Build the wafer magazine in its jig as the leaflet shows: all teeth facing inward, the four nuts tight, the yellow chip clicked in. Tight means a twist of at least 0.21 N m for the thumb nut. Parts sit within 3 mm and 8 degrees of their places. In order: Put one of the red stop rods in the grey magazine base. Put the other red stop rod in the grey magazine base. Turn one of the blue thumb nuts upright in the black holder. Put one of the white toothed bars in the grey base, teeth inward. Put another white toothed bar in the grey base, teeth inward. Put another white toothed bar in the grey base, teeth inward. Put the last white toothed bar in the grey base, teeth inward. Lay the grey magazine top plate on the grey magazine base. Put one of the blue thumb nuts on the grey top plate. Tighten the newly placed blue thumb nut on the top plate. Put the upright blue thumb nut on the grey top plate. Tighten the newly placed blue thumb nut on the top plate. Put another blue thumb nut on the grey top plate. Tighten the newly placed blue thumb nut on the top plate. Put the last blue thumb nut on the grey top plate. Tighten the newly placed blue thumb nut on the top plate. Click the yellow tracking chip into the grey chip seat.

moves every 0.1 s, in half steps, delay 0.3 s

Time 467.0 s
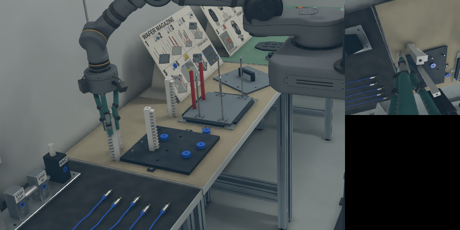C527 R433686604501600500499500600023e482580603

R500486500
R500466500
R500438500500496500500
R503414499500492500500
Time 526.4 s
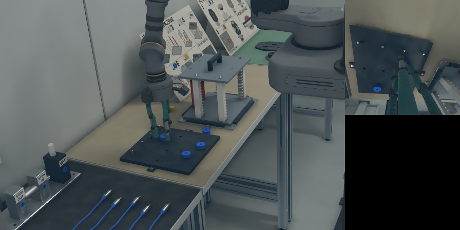C527 R472707624501600499456501590037e491577623

R500500500500500500462
hold
hold
hold
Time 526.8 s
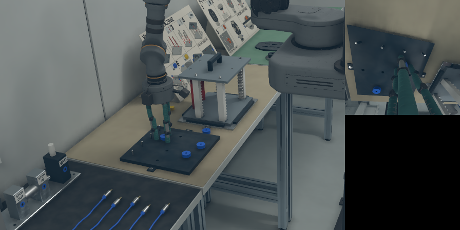C527 R472708624500600499456501590037e490578623

hold
hold
hold
hold
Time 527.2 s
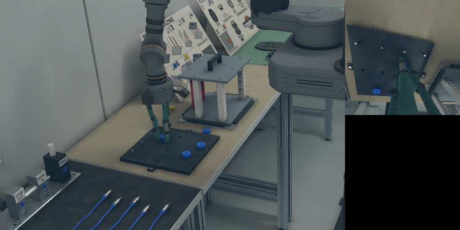C527 R472708624501600499456501590026e490579623

hold
hold
R500486500500498500500
R502470501500492500500
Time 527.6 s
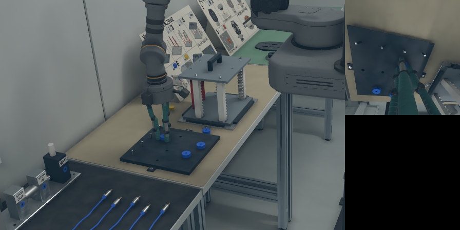C527 R472708624501600499456501590025e490579623

R507448507500474500500
R513428513501456498500
R523416524501444498500
R531416534500440500500
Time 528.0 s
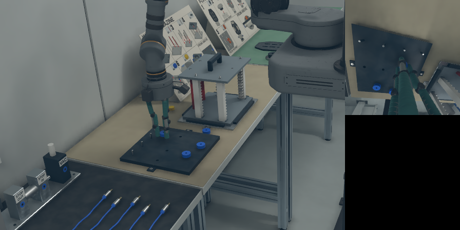C527 R472704624500600500452501588025e491576623

R539420544498438499500
R546424551499438497500
R550426556501438498500
R553430558501438498500
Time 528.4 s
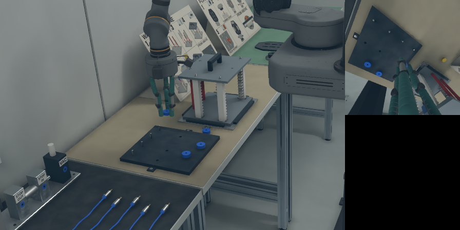C527 R477686630499600500420500560025e501560626

R555436559499438497500
R556440562499436497500
R553450558501438498500
R549462553501438498500
